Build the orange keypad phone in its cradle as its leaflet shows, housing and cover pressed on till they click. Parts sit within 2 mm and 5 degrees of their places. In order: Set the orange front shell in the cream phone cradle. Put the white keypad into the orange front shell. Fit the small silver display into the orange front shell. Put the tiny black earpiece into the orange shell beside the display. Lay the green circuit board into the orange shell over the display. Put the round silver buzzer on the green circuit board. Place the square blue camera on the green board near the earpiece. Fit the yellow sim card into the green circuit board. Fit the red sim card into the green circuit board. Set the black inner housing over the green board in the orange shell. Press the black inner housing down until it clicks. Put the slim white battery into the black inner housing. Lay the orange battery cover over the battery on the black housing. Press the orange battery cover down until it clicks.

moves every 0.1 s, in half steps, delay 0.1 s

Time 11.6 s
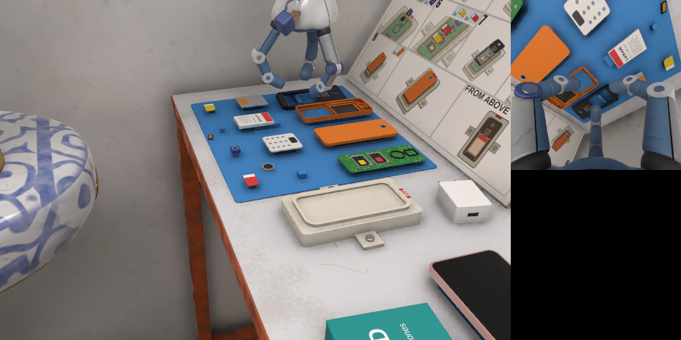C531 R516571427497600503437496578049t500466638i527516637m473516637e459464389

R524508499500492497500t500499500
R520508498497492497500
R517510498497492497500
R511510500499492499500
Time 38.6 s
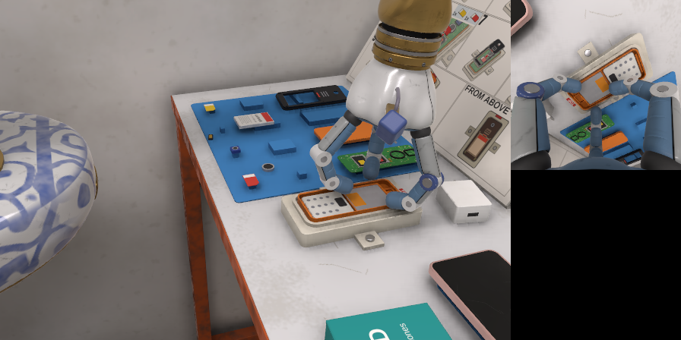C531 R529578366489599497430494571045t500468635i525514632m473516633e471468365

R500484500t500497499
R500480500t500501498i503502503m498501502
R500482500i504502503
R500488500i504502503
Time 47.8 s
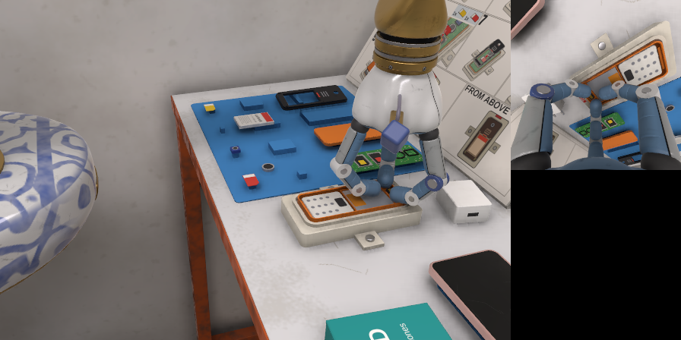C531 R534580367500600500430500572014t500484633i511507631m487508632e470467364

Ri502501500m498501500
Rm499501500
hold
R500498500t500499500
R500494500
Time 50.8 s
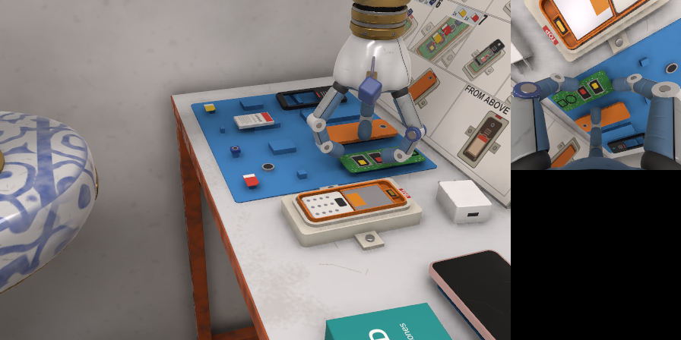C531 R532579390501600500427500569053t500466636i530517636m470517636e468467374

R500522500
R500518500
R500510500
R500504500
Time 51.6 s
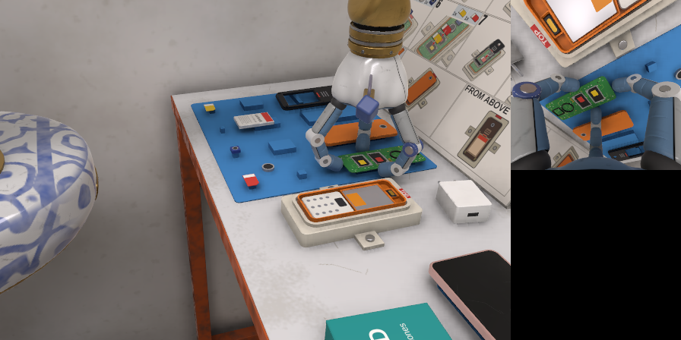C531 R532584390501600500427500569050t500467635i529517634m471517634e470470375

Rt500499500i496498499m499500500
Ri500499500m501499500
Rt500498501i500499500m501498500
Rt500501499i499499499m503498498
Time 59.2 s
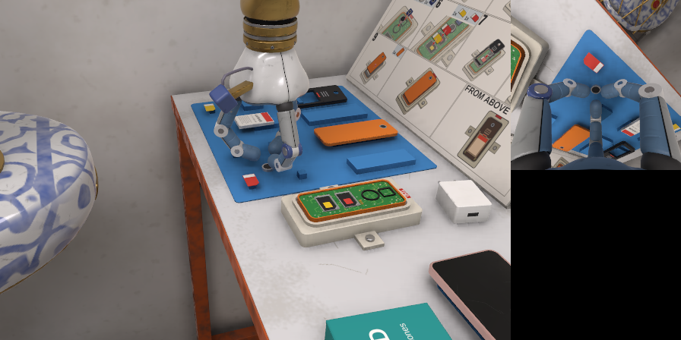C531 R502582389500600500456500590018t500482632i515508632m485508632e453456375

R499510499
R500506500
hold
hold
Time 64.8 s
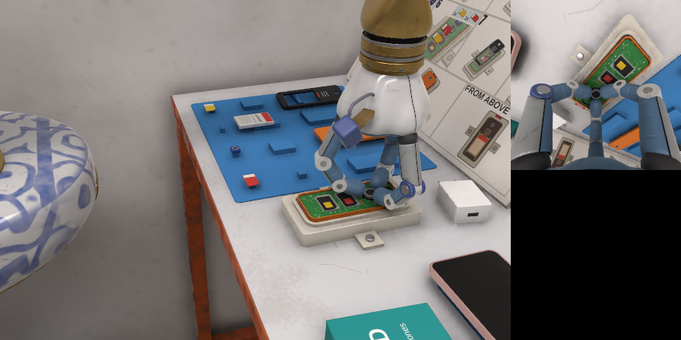C531 R530580366500600500456500590015t500484632i514508633m486508632e467465365

Rt500499501
R499496499
R499492499
R500486500
R500482500
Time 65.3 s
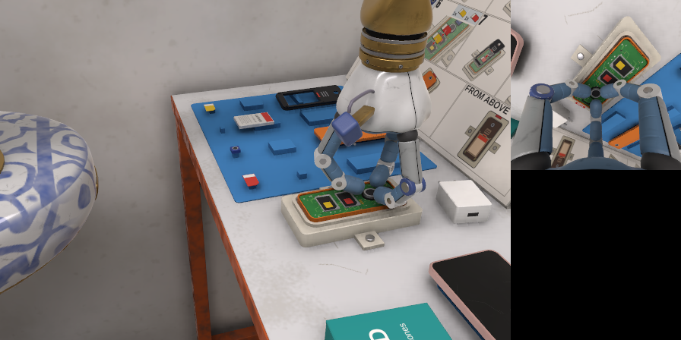C531 R530578366500600500456500590016t500484633i514508633m486508632e467465365

R500478500
R500482500
R500488500i501500500
hold
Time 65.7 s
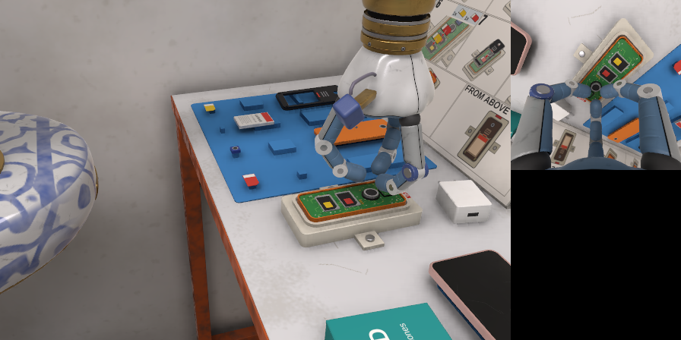C531 R530574366500600500456500590016t500484633i514508633m486508632e465463365

hold
hold
R483490514500512500500t500499500i501501500m499501500
R461480531500524500500
R440480551500530500500
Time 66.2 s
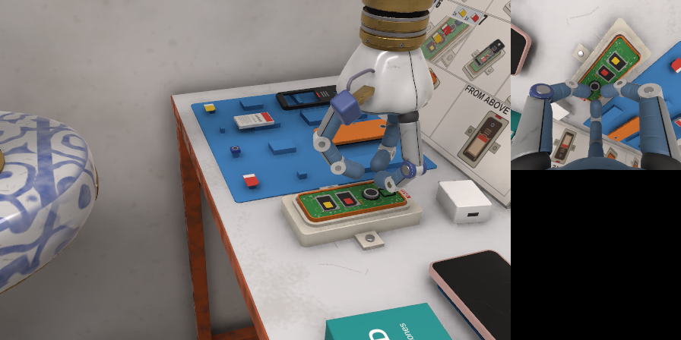C531 R529573367500600500459500591017t500483633i515508633m486508632e463462365

R426488561500530500500
R417494567500530500500
R416500568500530500500e448474532
R417506567500530503500e452480531
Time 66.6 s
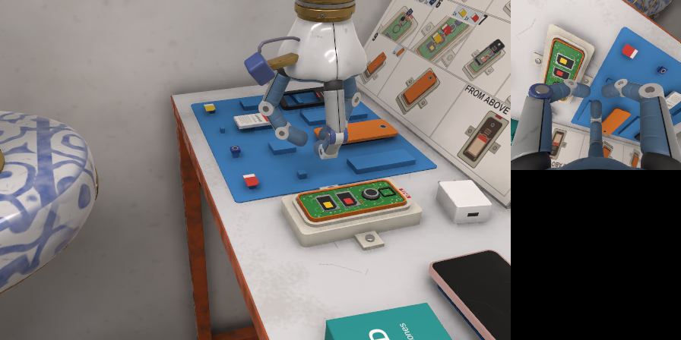C531 R513570379501600500481500598019t500483633i515509633m485509632e452455371

R422512563500530503500
R433518555501530501500
R446522545501530501500
R464524529500530500500
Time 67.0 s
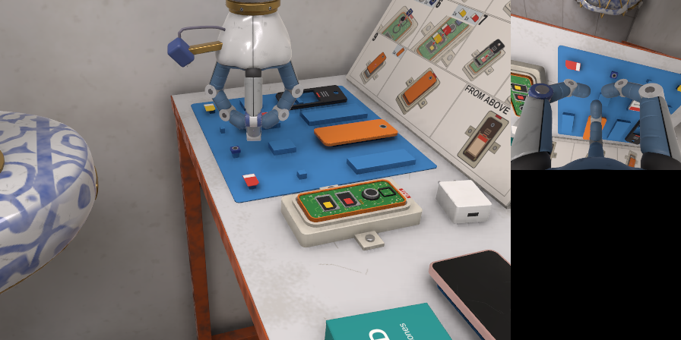C531 R498572392501600500501500600019t500483633i515509633m485509632e443451377

R480522516500528500500
R493514507501516501500
R499508501
hold
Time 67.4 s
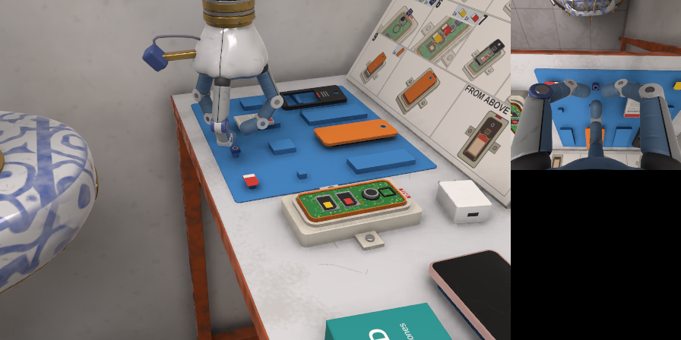C531 R491578398500600500522500597019t500483633i515509633m485509632e442452380

R500500500500500500500
hold
hold
R500510497
R500520497
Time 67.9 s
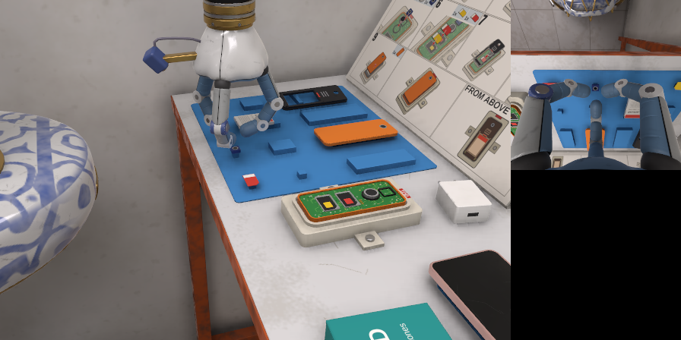C531 R491578398500600500523500597019t500483633i515509633m485509632e443452380

R500520497500502500500
R501516499
R500510500
R500506500
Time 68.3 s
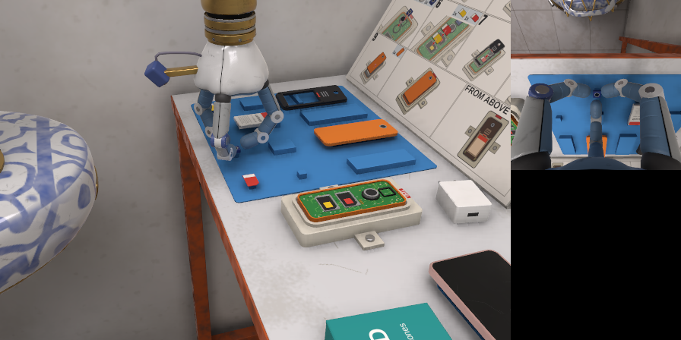C531 R491582397500600500523500597019t500483633i515509633m485509632e446454381

hold
hold
Rt500503500i497499500m502498500
Rt500506500i496498500m504497500
Ri496497500
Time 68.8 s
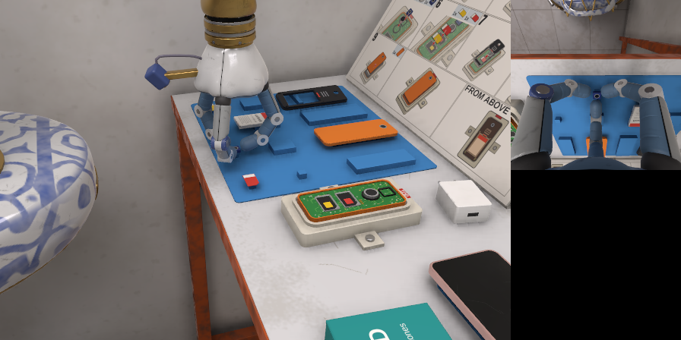C531 R491583397500600500523500597016t500484633i514508633m486508633e446454382

Rt500504500i496497500m504498500
Rt500501498i497498498m502499498
Rm502499498
Ri498499498
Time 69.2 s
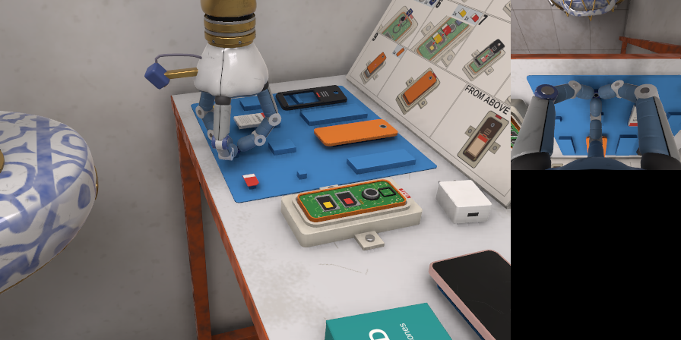C531 R491583397500600500523500597009t500488633i511506633m489506632e446454381

Ri499500499
Rt500501500
hold
hold
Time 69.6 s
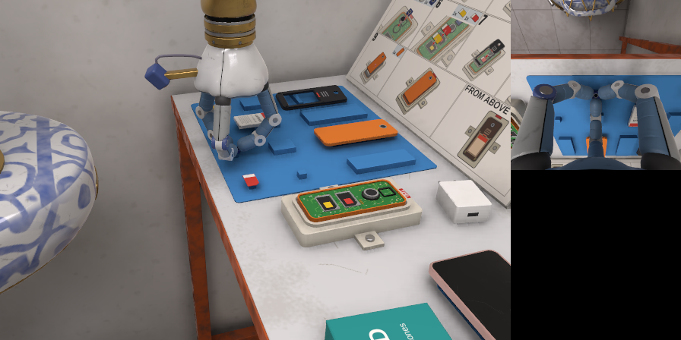C531 R491583397500600500523500597009t500487632i511506632m489506632e446454382

R500496500
R500492500
R500486500i499499499
R500480500
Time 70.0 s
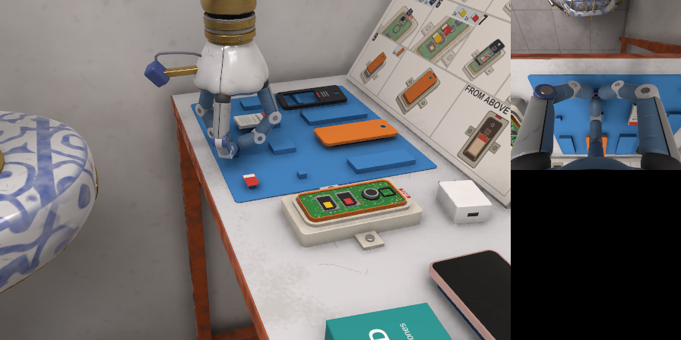C531 R491582397500600500523500597009t500487632i511507632m489506632e446454381

R500478500
R500478500
R500484500
Rm501499500
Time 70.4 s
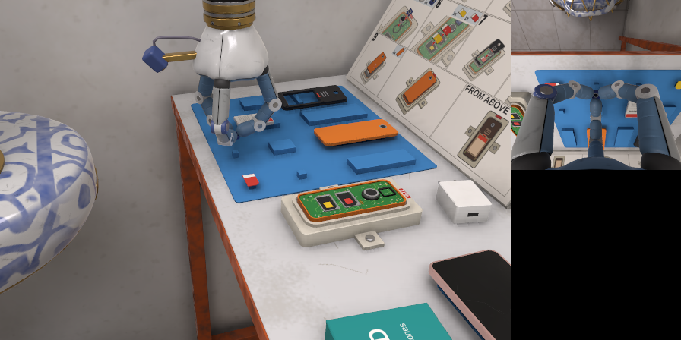C531 R491577397501600500523499597009t500487632i511507632m489506632e442452380

hold
hold
R514486489
R532476478
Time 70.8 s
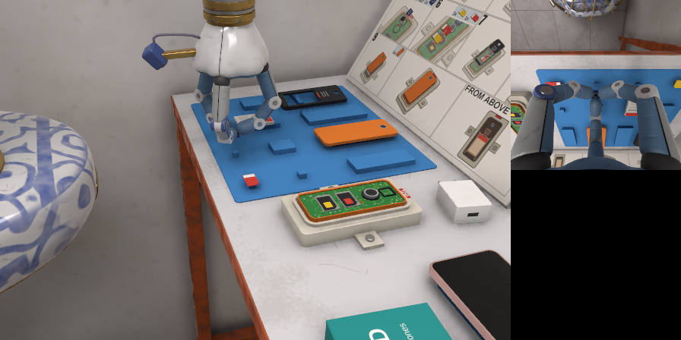C531 R492577397500600500523500597009t500487632i511507632m489506632e442452379

R551476466
R567482454
R575488449
R578492446
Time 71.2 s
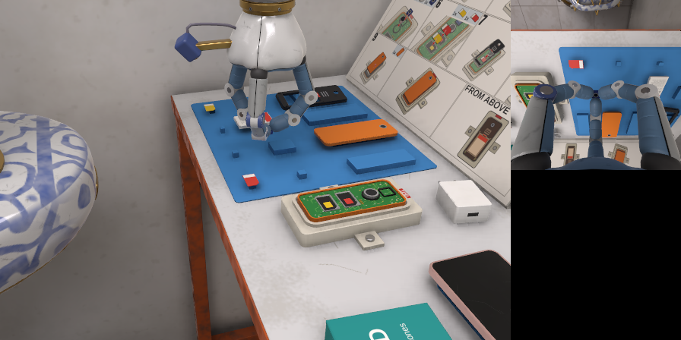C531 R504572389500600500523500597009t500487632i511506632m489506632e445452376

R578498446500498500500
R577500447
R575504449
R569506451499500499500
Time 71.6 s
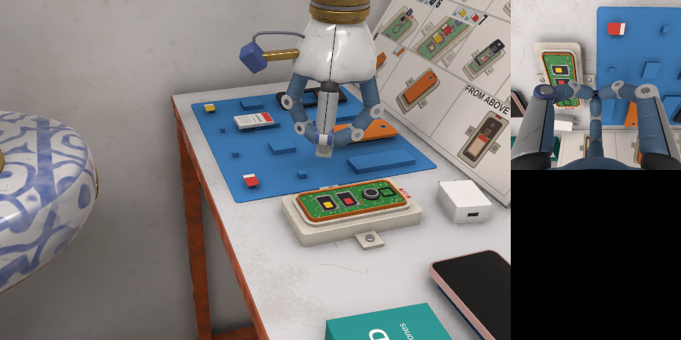C531 R521571377499600501522500597009t500487632i511506632m489506632e456458373

R559508458
R549512468
R532514478
R519514488
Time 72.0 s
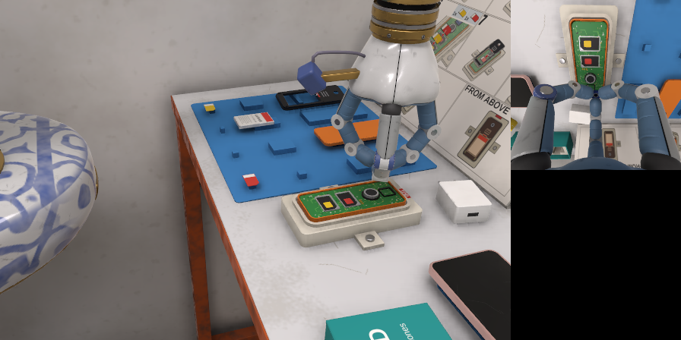C531 R533574368499600500522500597009t500487632i511506632m489506632e466464370

R509508495
R501504499
hold
R500500500
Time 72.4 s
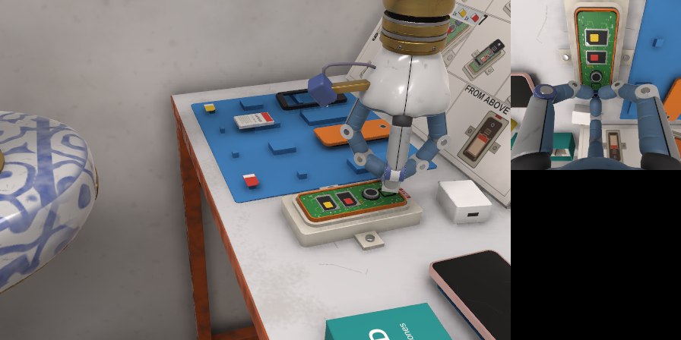C531 R535575367500600500523500597009t500487632i511506632m489506632e468466370

hold
Ri500499500m501499499
R500500500
R500508500500498500500
R500516500t500502499i499499500m501498499
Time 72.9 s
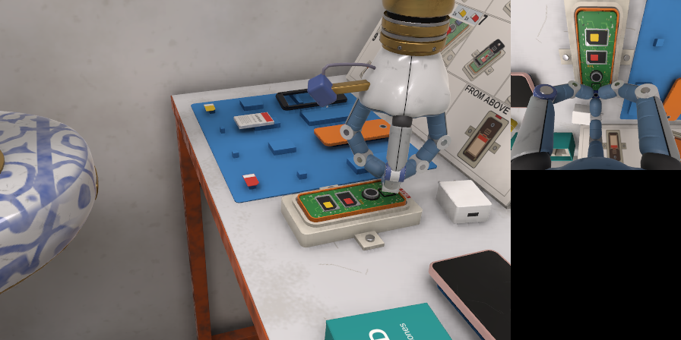C531 R535576367500600500522500597009t500487632i512506632m489506632e468466370

R500516500
R497512500
R497508500i498498499m502499499
R500504500i498498498
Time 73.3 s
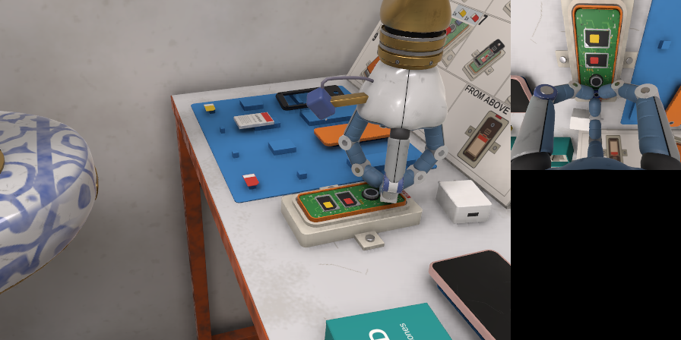C531 R535579367500600500522500598009t500488632i512506633m489505632e469468370

hold
R500502500
hold
hold
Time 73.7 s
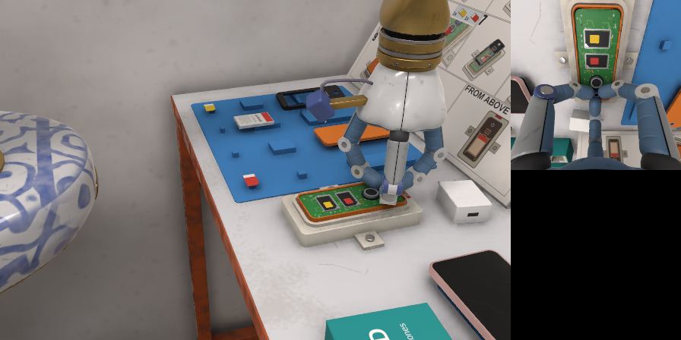C531 R535579367500600500522500598009t500488632i512506633m489505632e470468370

hold
Rt500501500i499499500m501500500
Rt500499500i499500500m501500500
Ri501501500m499500500
Rt500498500i502501500m498501500
Rt500498500i503501500m497501500
Rt500498500i502501500m498502500
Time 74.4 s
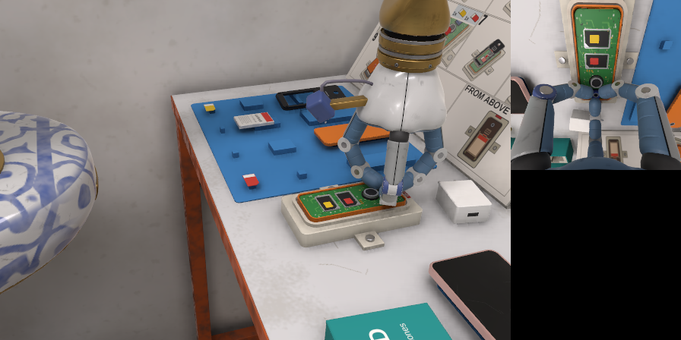C531 R535579367500600500522500598011t500487632i513506633m488505632e470468370

Rt500498500
Ri500501500
R500498500m500501500
R500496500
R500490500
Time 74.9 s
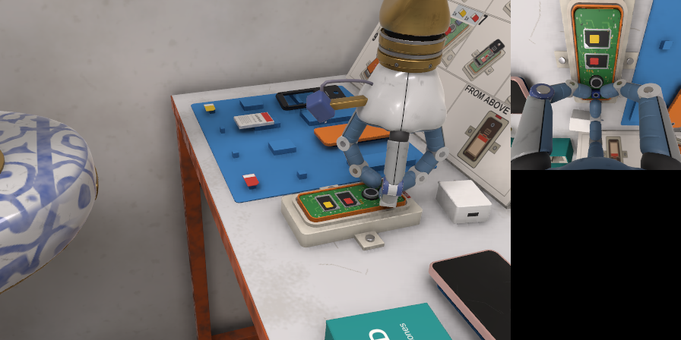C531 R535579367500600500522500598016t500484632i514508633m486508632e470468370

R500484500
R500482500e493492507
R500480500e491492505
R500482500500498500500e493494501
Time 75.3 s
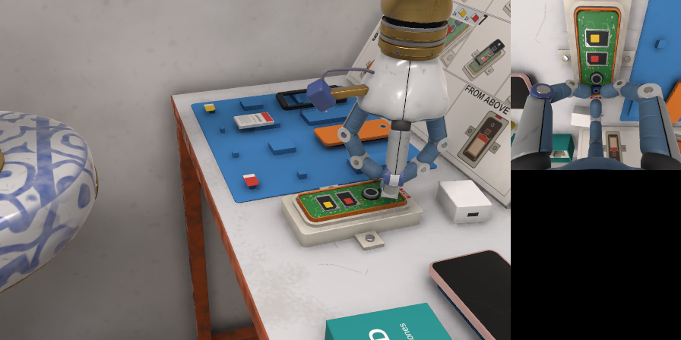C531 R535576367500600500522500598016t500484632i514508633m486508632e468467370

R500488497
hold
hold
hold
R484490518500488500500t500494500i505503500m495503500
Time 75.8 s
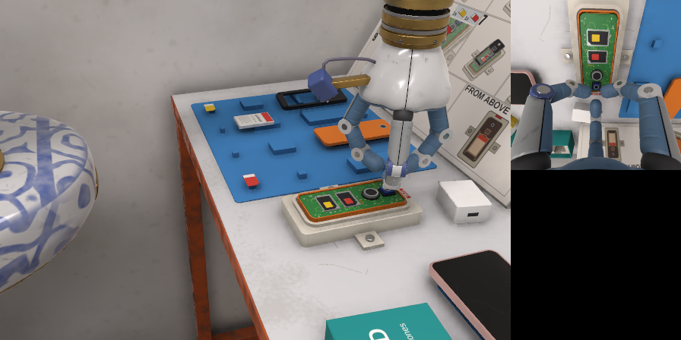C531 R535574367500600500521500598016t500484632i514508633m486508632e467466371

R466482540500476500500t500491500i508505500m492505500
R447484561500472500500t500492500
R435490574500472500500
R430492580500470500500
